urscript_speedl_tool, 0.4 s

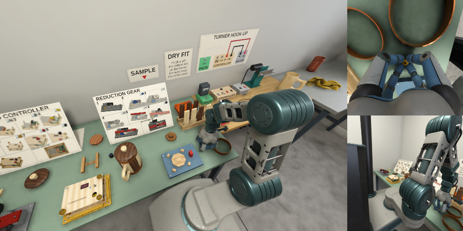R 189 681 412, 0 100 0, -51 0 -86, 14, tips 0 -16 157, 17 0 157, 0 17 157, -17 0 157. Base. Camera 699, 0 71 70, 100 0 0

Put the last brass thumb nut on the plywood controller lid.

speedl(in_tool([-0.024, -0.013, -0.079, 0.00, 0.00, -0.01]), a=5)
rq_move(254)
set_thumb([0.000, 0.000, 0.000])
set_index([0.000, 0.000, 0.000])
set_middle([0.000, 0.000, 0.000])
set_ring([0.000, 0.000, 0.000])
set_base([0.000, 0.000, 0.000])
